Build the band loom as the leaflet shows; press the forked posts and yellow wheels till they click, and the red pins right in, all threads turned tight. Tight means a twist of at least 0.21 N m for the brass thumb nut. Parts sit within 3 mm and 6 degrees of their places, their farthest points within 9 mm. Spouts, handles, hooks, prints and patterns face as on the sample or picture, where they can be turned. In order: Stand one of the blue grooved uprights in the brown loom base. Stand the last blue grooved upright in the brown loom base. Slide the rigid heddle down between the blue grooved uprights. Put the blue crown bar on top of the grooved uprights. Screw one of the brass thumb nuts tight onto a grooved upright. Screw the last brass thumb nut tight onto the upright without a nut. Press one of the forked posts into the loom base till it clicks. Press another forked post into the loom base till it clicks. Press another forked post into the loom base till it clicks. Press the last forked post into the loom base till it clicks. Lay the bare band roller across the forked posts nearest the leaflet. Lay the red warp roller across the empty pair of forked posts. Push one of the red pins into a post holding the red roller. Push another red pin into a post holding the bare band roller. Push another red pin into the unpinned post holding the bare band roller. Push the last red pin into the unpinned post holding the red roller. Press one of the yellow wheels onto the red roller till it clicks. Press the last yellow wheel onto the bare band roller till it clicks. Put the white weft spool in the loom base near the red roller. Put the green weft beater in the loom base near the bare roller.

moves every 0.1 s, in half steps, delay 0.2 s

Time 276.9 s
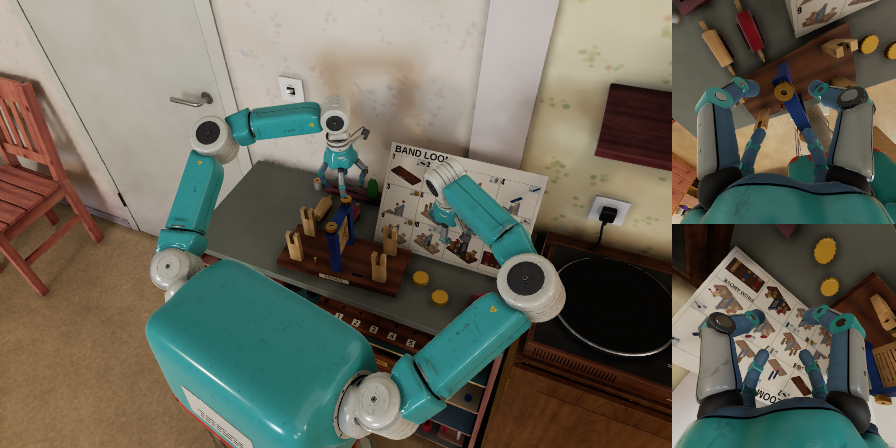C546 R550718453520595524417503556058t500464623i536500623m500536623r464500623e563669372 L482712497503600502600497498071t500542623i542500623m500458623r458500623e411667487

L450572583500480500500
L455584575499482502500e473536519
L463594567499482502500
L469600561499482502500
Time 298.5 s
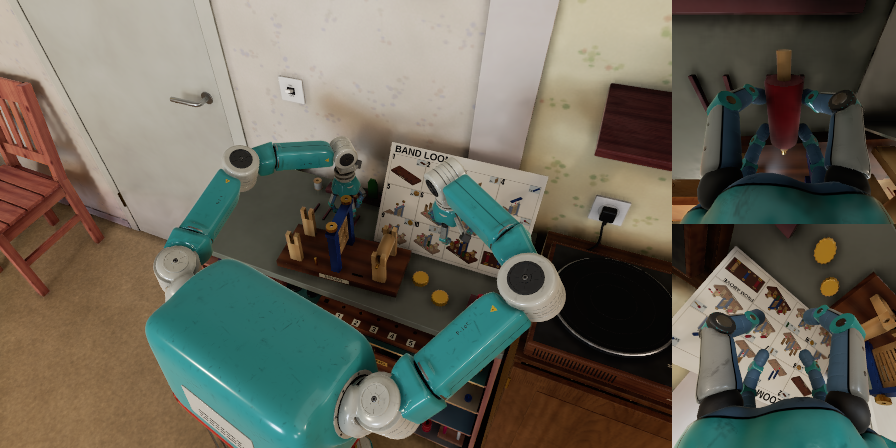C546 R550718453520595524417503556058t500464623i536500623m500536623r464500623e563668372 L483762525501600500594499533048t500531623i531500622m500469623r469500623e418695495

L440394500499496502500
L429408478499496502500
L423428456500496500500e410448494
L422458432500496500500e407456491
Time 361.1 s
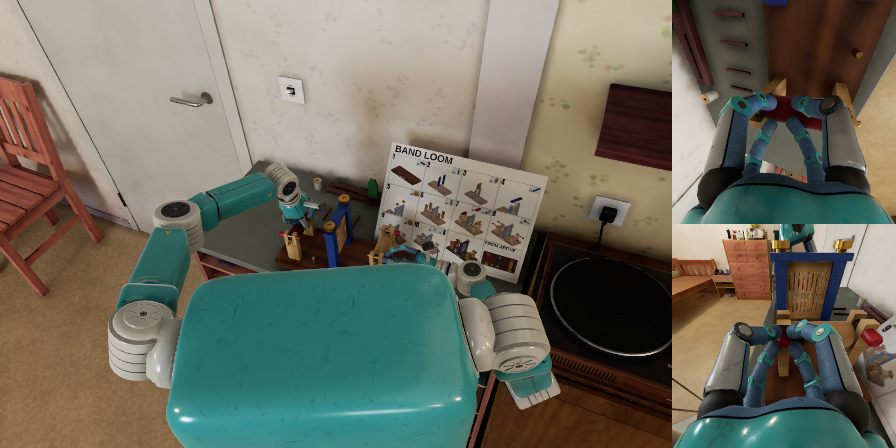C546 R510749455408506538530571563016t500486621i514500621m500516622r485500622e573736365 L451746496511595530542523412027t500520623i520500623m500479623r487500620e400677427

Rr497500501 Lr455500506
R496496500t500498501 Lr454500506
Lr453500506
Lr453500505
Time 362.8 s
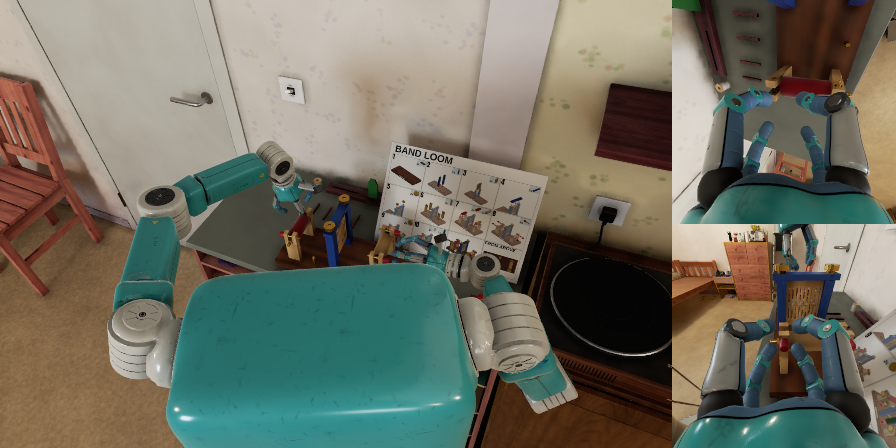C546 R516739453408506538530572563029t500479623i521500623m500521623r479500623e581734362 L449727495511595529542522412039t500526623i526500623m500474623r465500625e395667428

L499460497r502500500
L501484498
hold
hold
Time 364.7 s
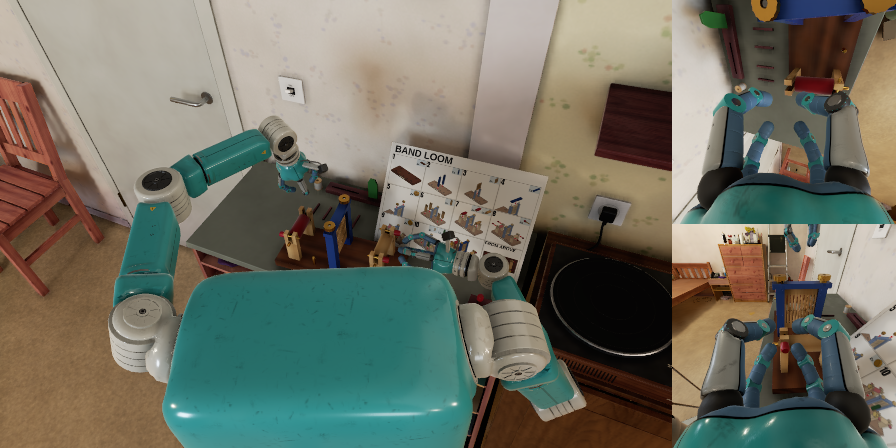C546 R521734449410506543534572561029t500479623i521500623m500521623r479500623e583733357 L457713496512595528537522410039t500526623i526500623m500474623r474500623e397659431

B494495440
B493494432
L503498499 B493492425
B493490419
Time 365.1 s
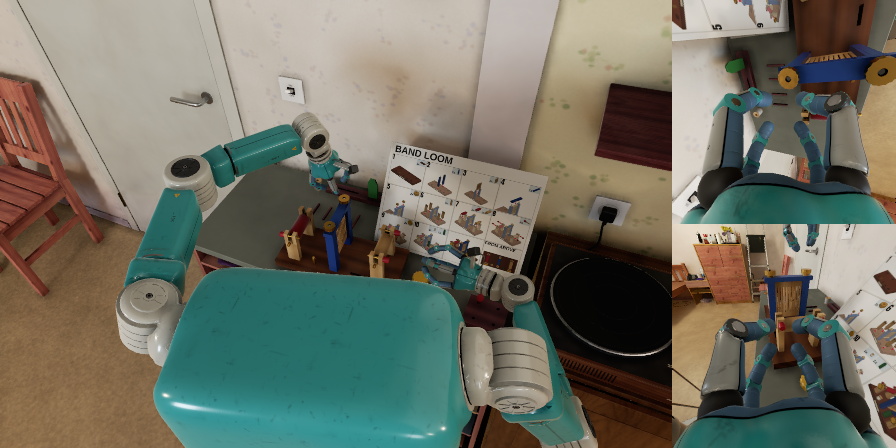C546 R534734441417506555542572556029t500479623i521500623m500521623r479500623e582733339 L476713495516595526526522406039t500526623i526500623m500474623r474500623e409659439

R503500499 B492488416
L500498500 B491486414
B490483412
B490480411
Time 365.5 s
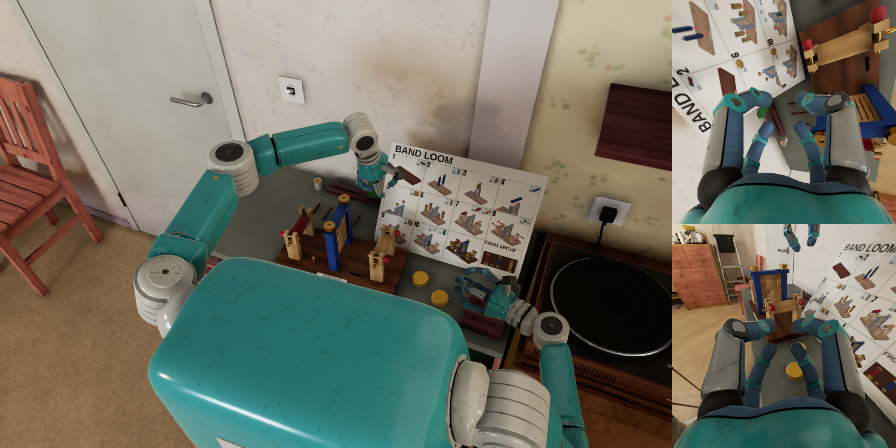C546 R553734422432506573554572544029t500479623i521500623m500521623r479500623e577733315 L510713489522595522502522402039t500526623i526500623m500474623r474500623e429659449

B490478409
R500498500 L501498498 B491476411
B492473414
B494471417
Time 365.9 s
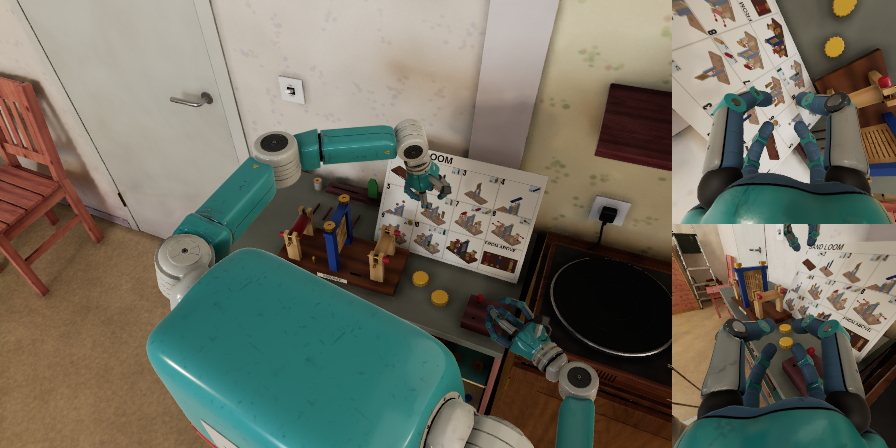C546 R567734401450506586562572531029t500479623i521500623m500521623r479500623e566733291 L539713476526595516481522404039t500526623i526500623m500474623r474500623e452659455

B495469422
R500498500 B497467429
B500465435
B502463447
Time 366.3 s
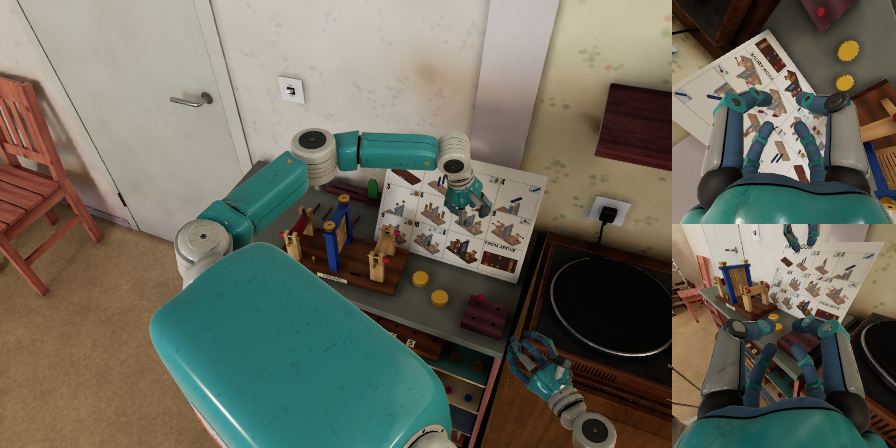C546 R574734381467506594567572519029t500479623i521500623m500521623r479500623e552733273 L561713460529595511463522410039t500526623i526500623m500474623r474500623e472659455

L502500501 B503462470
R499496504 L495498507 B503460488
B503460494
R496496499
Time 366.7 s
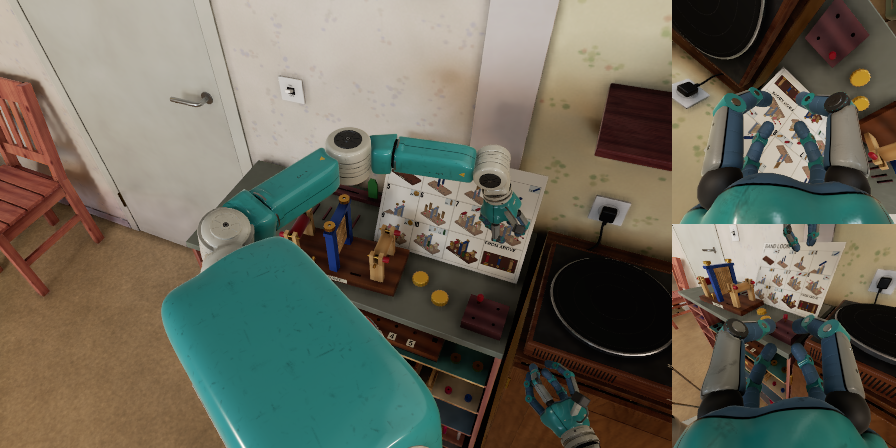C546 R579734367480506598569572510029t500479623i521500623m500521623r479500623e540733261 L577713447530595507451522416039t500526623i526500623m500474623r474500623e489659454

L499496497
hold
hold
hold
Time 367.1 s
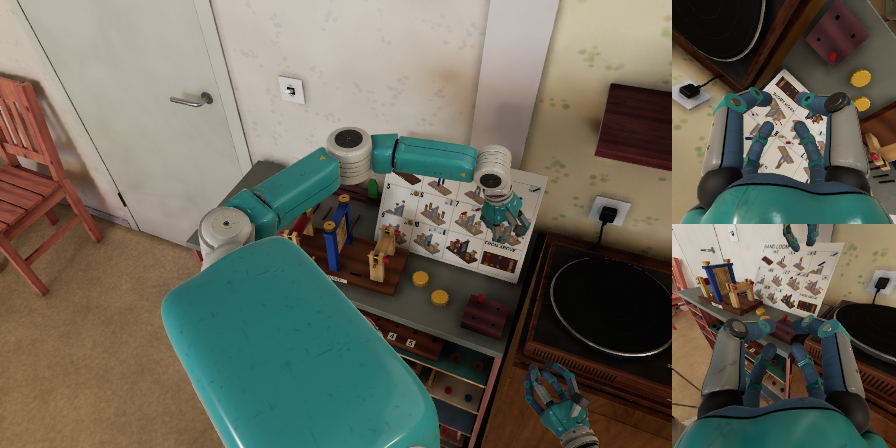C546 R579734366481506598569572509029t500479623i521500623m500521623r479500623e540733261 L577713446530595507450522416039t500526623i526500623m500474623r474500623e490659454

B500500500
R498504499e499508502 L498504499e500506500
R497518497e497522501 L498518495e503518499
R497534501e497538507 L496534505e499532504
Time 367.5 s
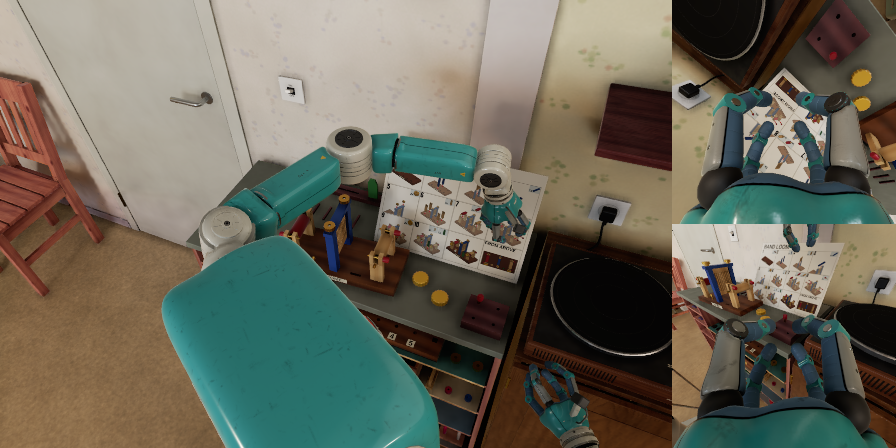C546 R579734366482506598569572508029t500479623i521500623m500521623r479500623e539733261 L578713445530595507450522416039t500526623i526500623m500474623r474500623e490659455

R500546504e496546509 L496548505e498542506
R497548501e497546507 L496548500e499544504
R497542497e497544503 L498538495e502542501
R500536496e497542501 L502534494e505538498
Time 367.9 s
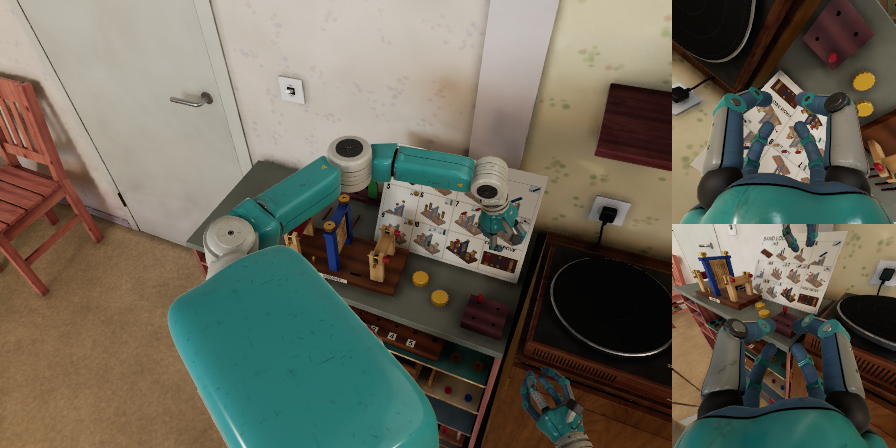C546 R578743367481506598569572509029t500479623i521500623m500521623r479500623e539740262 L576722447530595507450522416039t500526623i526500623m500474623r474500623e490665455

R501528498e501540498 L503528497e504534500
Re503528497 L500512500e501520503
hold
hold
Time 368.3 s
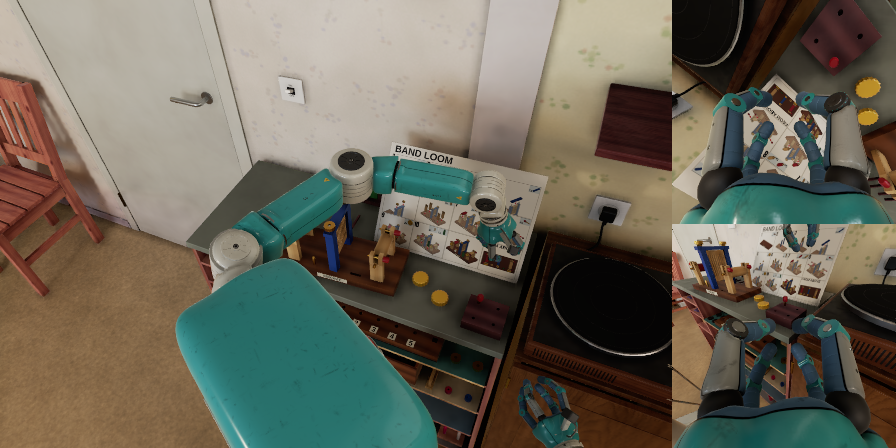C546 R579751367481506598569572509029t500479623i521500623m500521623r479500623e539750263 L577730446530595507450522416039t500526623i526500623m500474623r474500623e490674455

R498500499
hold
L499500497t500498500i498500500m500503500r503500500
L492512493502510505500t500493498i490500497m500511496r511500496
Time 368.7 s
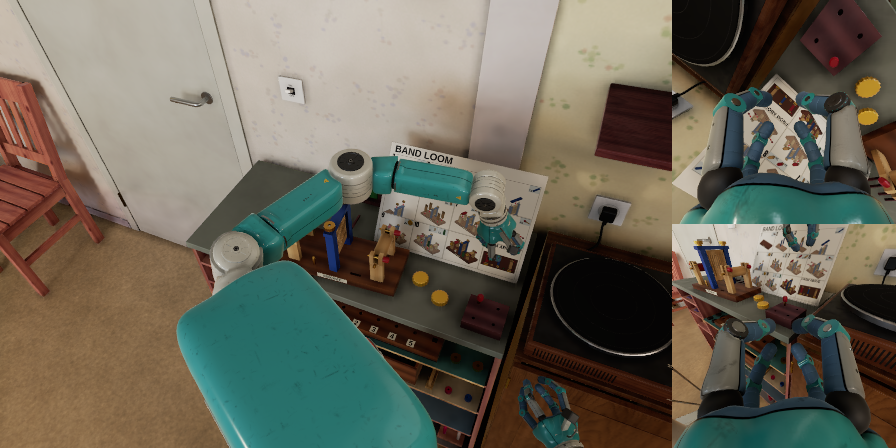C546 R579751367481506598569572509029t500479623i521500623m500521623r479500623e539751262 L577729446530595507451522416039t500526623i526500623m500474623r474500623e490674456

L483532489504524512500t500499500i499500500m500502500r502500500
L476552484504538521500t500492497i488500495m500512495r513500495
L470566479503548525500t500481491i474500485m500526485r527500485
L468572477503554525500t500499500i498500500m500502500r502500500
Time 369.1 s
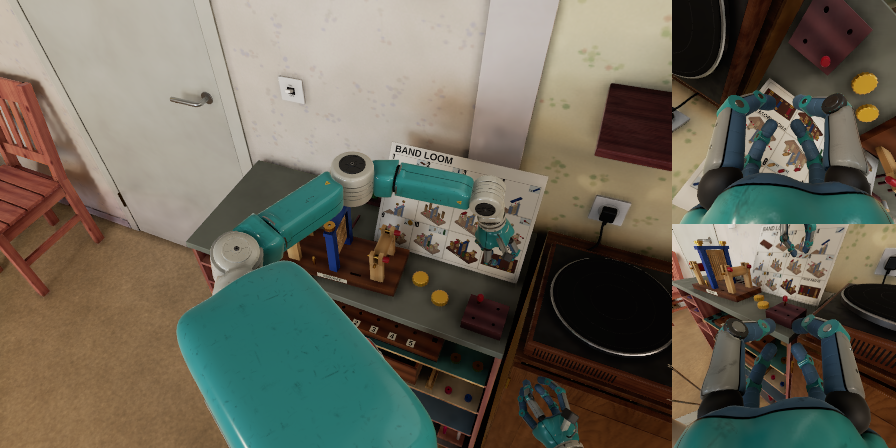C546 R579751367481506598569572509029t500479623i521500623m500521623r479500623e539751262 L575734445525597505439520423030t500522622i521500622m500479622r480500622e491676455

L467572476503554525500t500507504i510500505m500490505r489500505
L471560480502546522500m500485507
L479546483499536519500
L487526490498522510500
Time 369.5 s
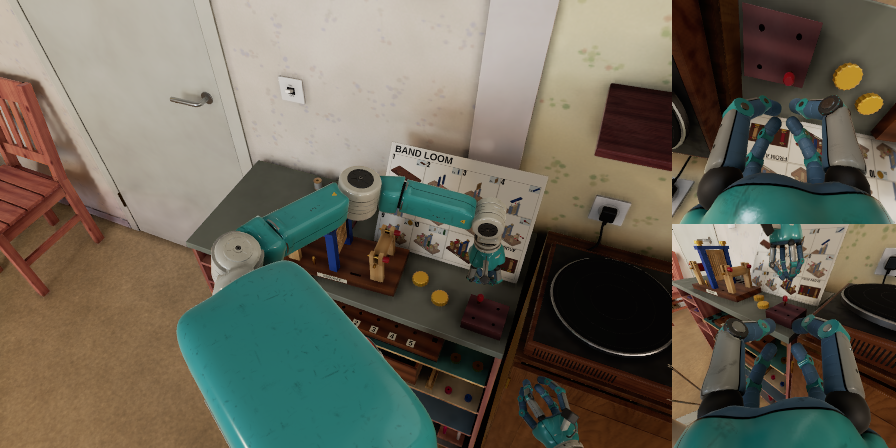C546 R579751367481506598569572509029t500479623i521500623m500521623r479500623e539751262 L567751440507600501412506453022t500519622i516500621m500484621r484500621e494683451

L493510495
L498498499500502500500r499500500
hold
hold
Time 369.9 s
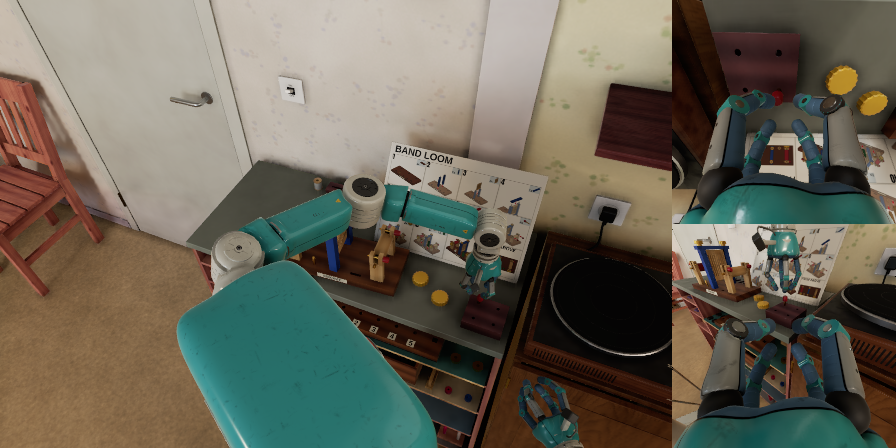C546 R579751367481506598569572509029t500479623i521500623m500521623r479500623e539751262 L565756438500600500406500465032t500523624i522500623m500478623r478500623e495687449

hold
hold
hold
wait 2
L502500494
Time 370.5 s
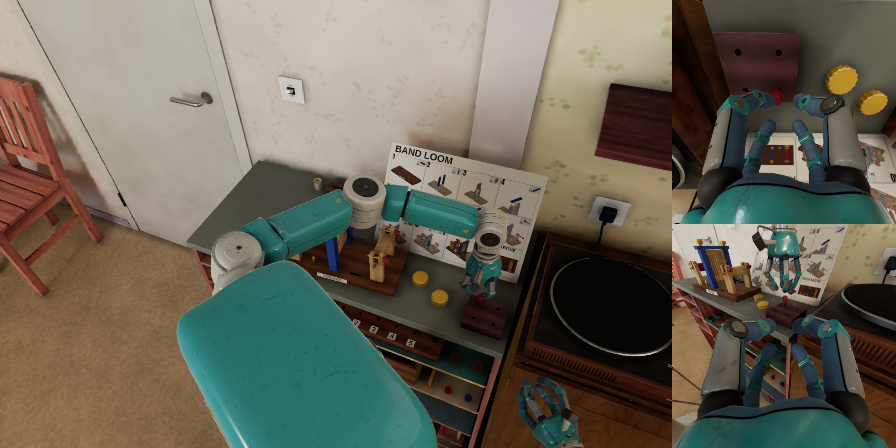C546 R579751367481506598569572509029t500479623i521500623m500521623r479500623e539751262 L565756438500600500406500465032t500523624i522500623m500478623r477500623e496687448

L506506491
L506516491
L503522493
L502522494
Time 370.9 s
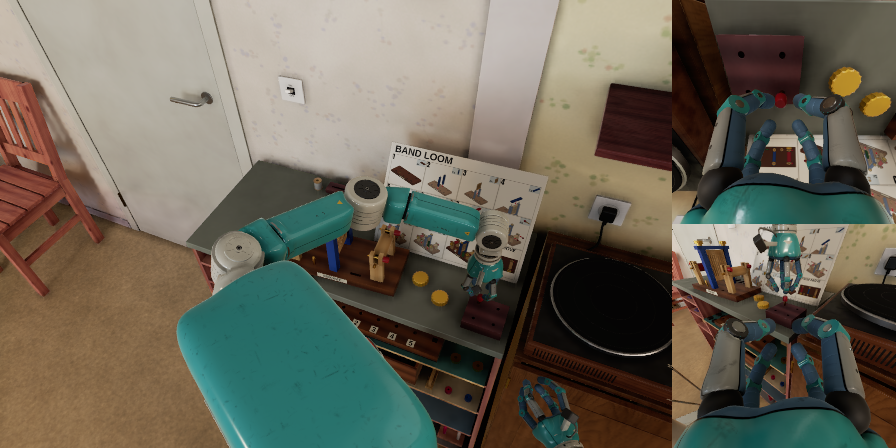C546 R579751367481506598569572509029t500479623i521500623m500521623r479500623e539751262 L566756437500600500406500466032t500523624i522500623m500478623r477500623e496687447

L501518498
L498510499
L498502499
hold
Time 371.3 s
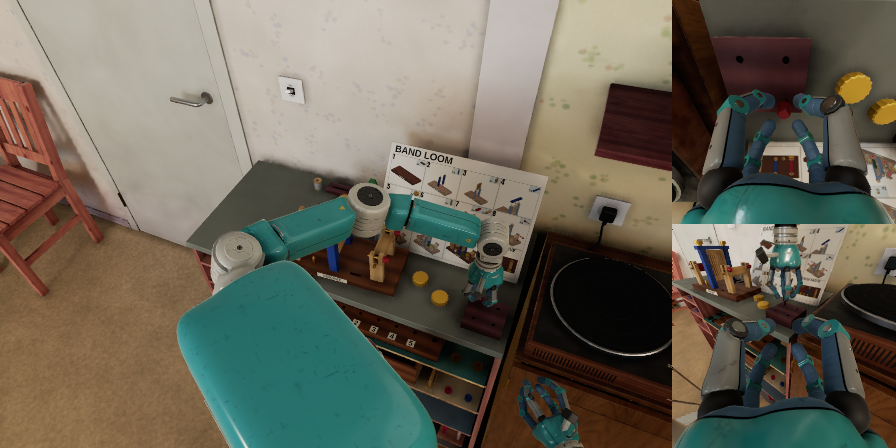C546 R579751367481506598569572509029t500479623i521500623m500521623r479500623e539751262 L567762436500600500406500466032t500523624i522500623m500478623r477500623e497690445

hold
L498498499t500495500i496500500m500504500r505500500
L498500499t500487500i488500500m500512500r512500500
Li488500500r512500500
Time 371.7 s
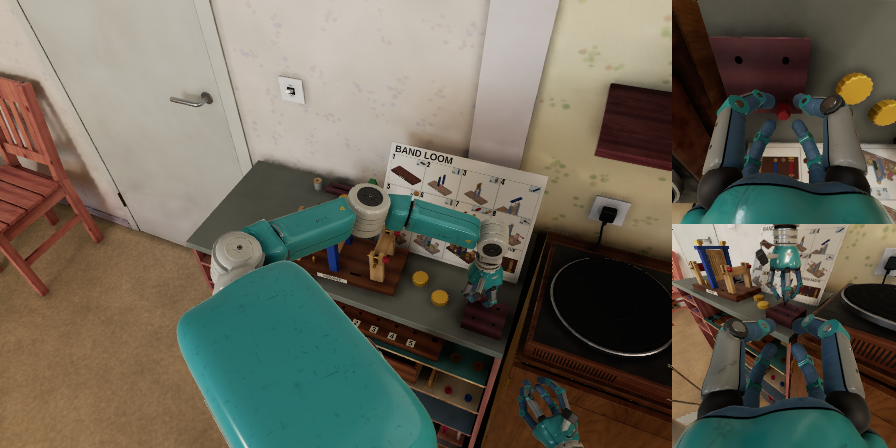C546 R579751367481506598569572509029t500479623i521500623m500521623r479500623e539751262 L567762436500600500406500465032t500523624i522500623m500478623r477500623e497691445

Lt500494497i492500497m500508497r508500497
Lt500483489i476500484m500524484r525500484
Lt500475481i466500472m500535472r534500472
Lt500469475i460500461m500541460r540500460
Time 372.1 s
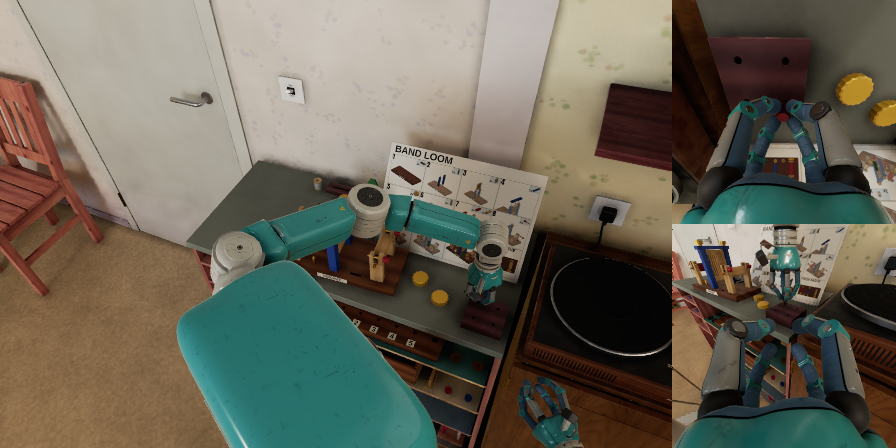C546 R579751367481506598569572509029t500479623i521500623m500521623r479500623e539751262 L567762436500600500406500465013t500512623i513500623m500486623r487500623e497691445

Lt500468472i459500456m500542455r541500456
Lt500469471i459500455m500542453r541500455
L501492498
L501486498t500469472r540500456
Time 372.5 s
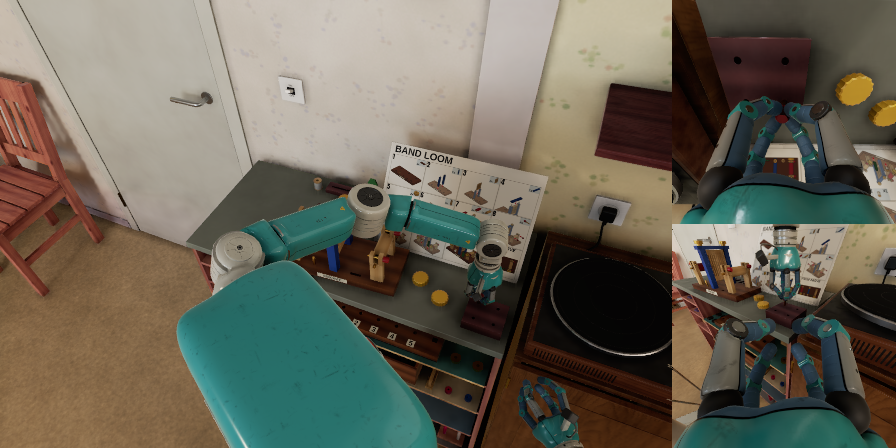C546 R579751367481506598569572509029t500479623i521500623m500521623r479500623e539751262 L566763436500600500406500465009t500509621i512500621m500487622r490500621e497691445

L501476498m500543453
L503468499
L500458500
L496448499
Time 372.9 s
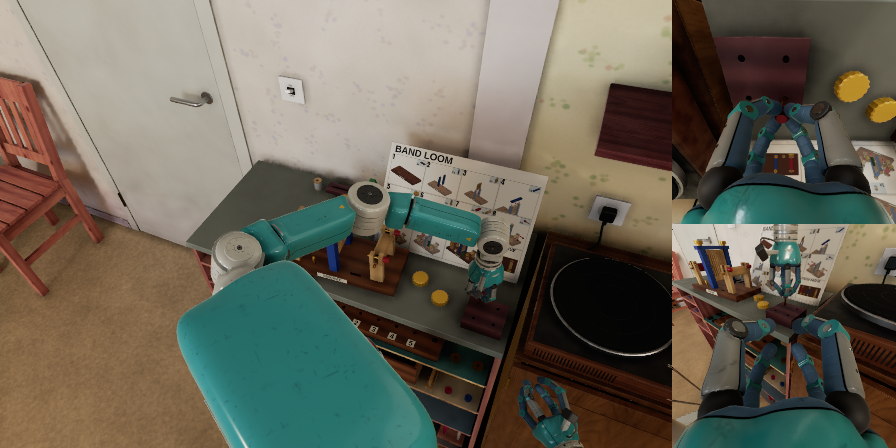C546 R579751367481506598569572509029t500479623i521500623m500521623r479500623e539751262 L567759436500600500406500465009t500509621i512500621m500487622r490500621e497690445

L488444493
L474448483
L457448472
L440450461
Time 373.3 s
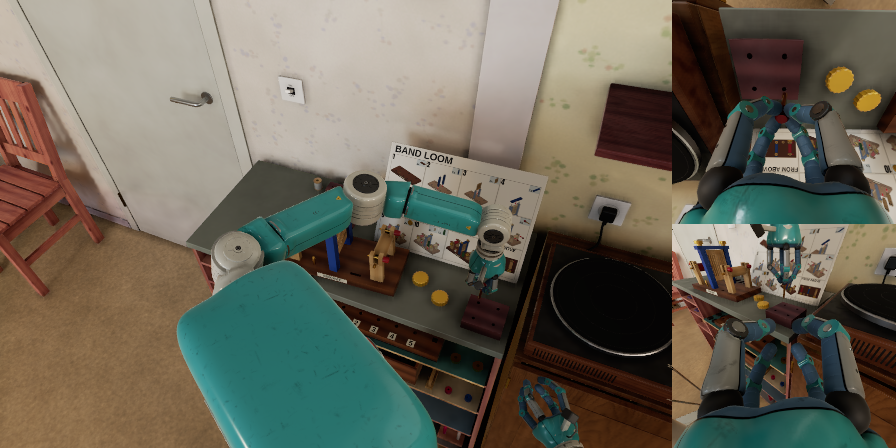C546 R579751367481506598569572509029t500479623i521500623m500521623r479500623e539751262 L565749435500600500406500466009t500509621i512500621m500487622r490500621e496684448

L425452451
L415454443
L413458442501500503500
L418460446
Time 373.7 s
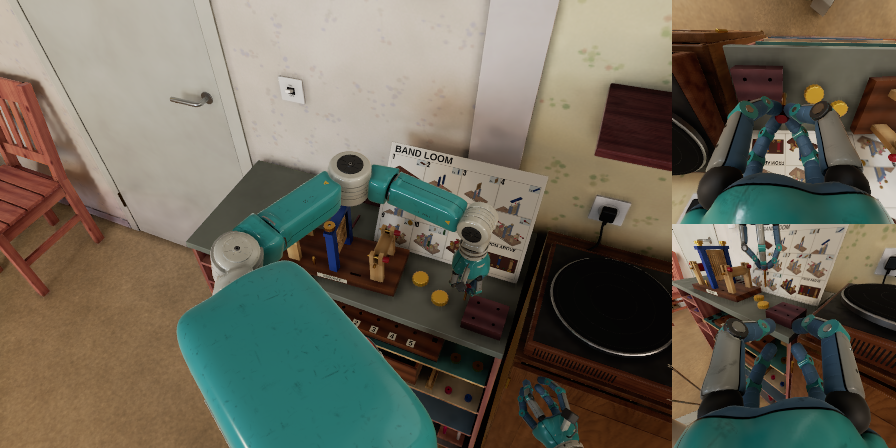C546 R579751367481506598569572509029t500479623i521500623m500521623r479500623e539751262 L552738426501600500406501465009t500509621i512500621m500487622r490500621e489677457

L434466454
L451476467
L472486483
hold
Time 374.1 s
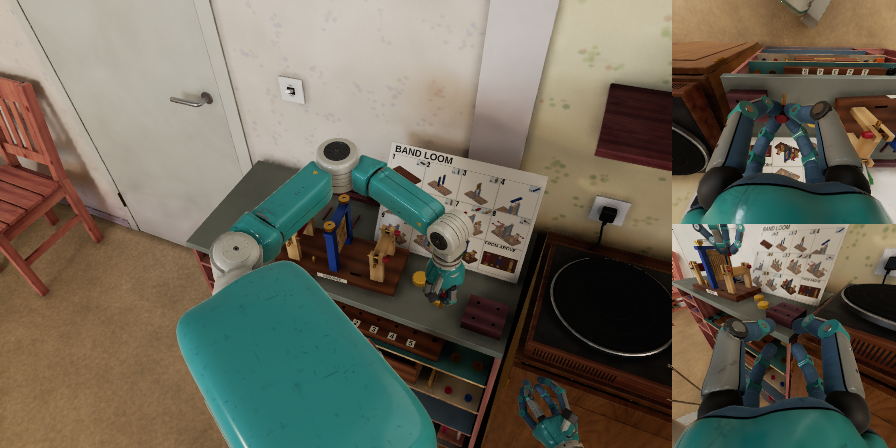C546 R579751367481506598569572509029t500479623i521500623m500521623r479500623e539751262 L537731415500600500406500465009t500509621i512500621m500487622r490500621e483671462

hold
Lt500470473m501543452r540499457
hold
B499500495
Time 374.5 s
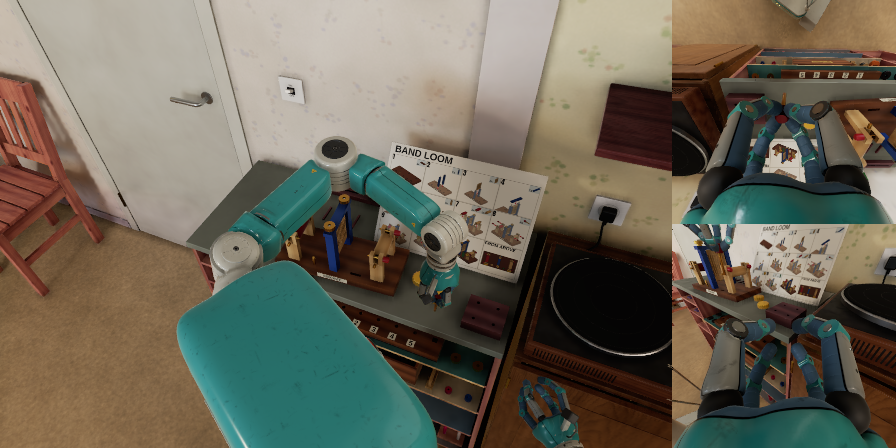C546 R579751367481506598569572509029t500479623i521500623m500521623r479500623e539751262 L535730414500600500406500465009t500509621i512500621m500487622r490500621e483670462

B496500487
B494500478
L495496496 B492499469
R499496497 L499498497i458499454m501543451r540499456 B489499460
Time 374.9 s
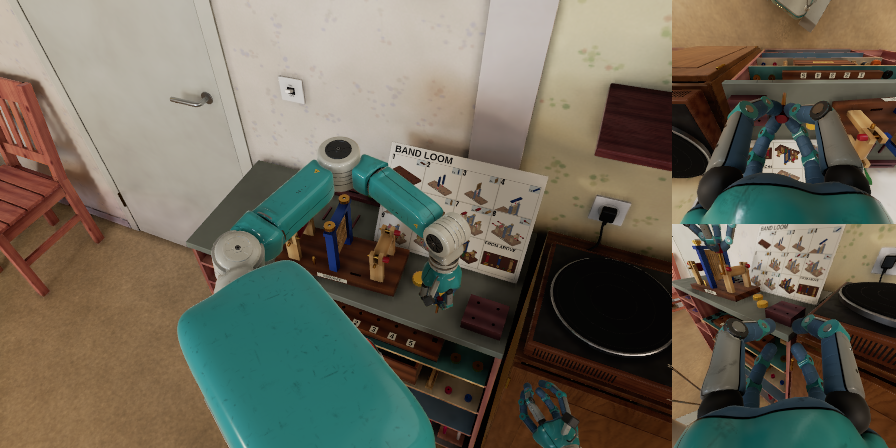C546 R578751364483506598569572508029t500479623i521500623m500521623r479500623e537751261 L536730412500600500405500468009t500509621i512500621m500487622r490500621e484670462

R501498498 L501498498i458499454m501543451r540499456 B487498451
Li458499454m501543451r540499456 B485497442
R499498497 Li458499454m501543451r540499457 B483496432
L501498498 B482495421
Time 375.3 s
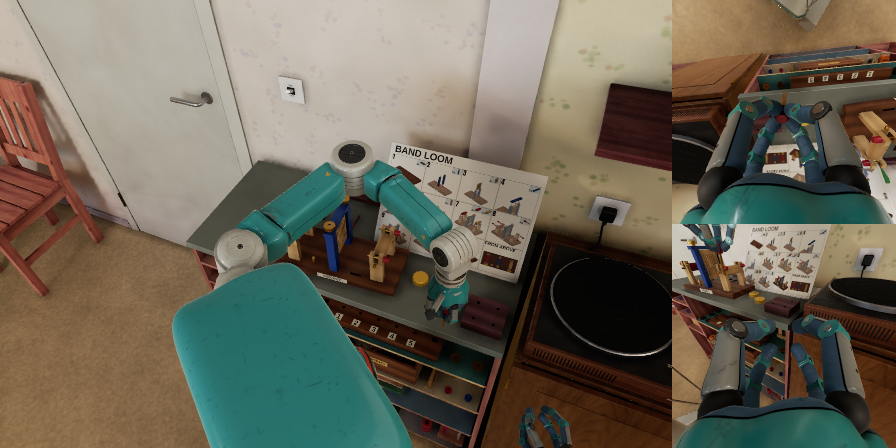C546 R575751349494506600570572500029t500479623i521500623m500521623r479500623e525751253 L538730402500600500402500478009t500509621i512500621m500487622r490500621e492670458

Lt501470474i458499454m501543451r540499457 B481494410
Lt501470474i458499454m501543451r540499457 B480492401
R501498498 Lt501470474i458499454m501543451r540499457 B479491395
R501498498500502500500 L501498498t501470474i458499454m501543451r540499457 B478489392
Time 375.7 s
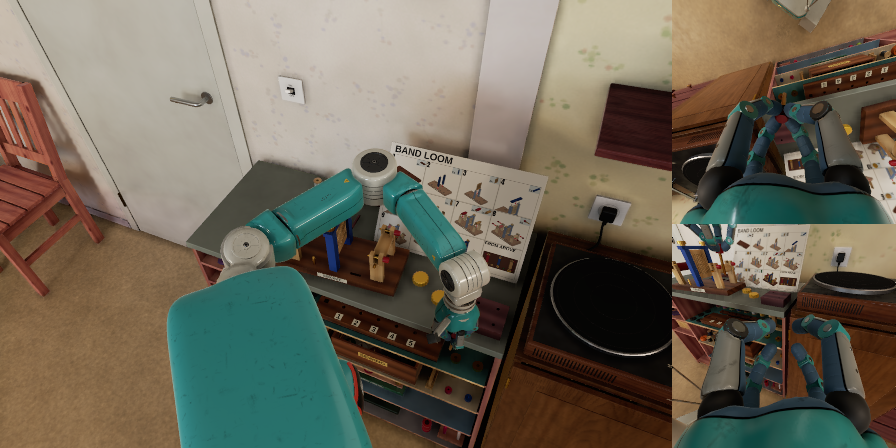C546 R569751331508506600569572490029t500479623i521500623m500521623r479500623e503751242 L540730388500600500400500492009t500509621i512500621m500487622r490500621e503670449

Lt501470474i458499454m501543451r540499457 B478488390
Lt501470474i458499454m501543451r540499457 B478486390
Lt501470474i458499454m501543450r539499457 B478484391
Lt501470474i458499454m501543450r539499457 B478482393
